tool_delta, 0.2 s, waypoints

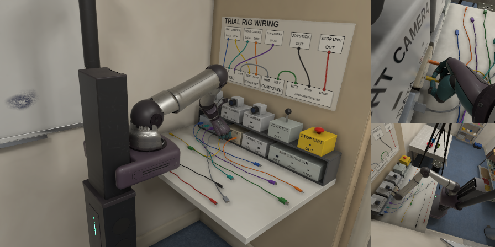R 245 646 1471, 22 85 47, 56 29 -78, 0, tips 17 35 107, 19 55 109, 6 46 63, -10 44 56, -22 42 51. Base. Camera 683, 1 36 93, 100 -4 0

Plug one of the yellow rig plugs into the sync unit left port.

R504499501509500505500t504524484i505476481m500500500r499500499l500500500 B500500500
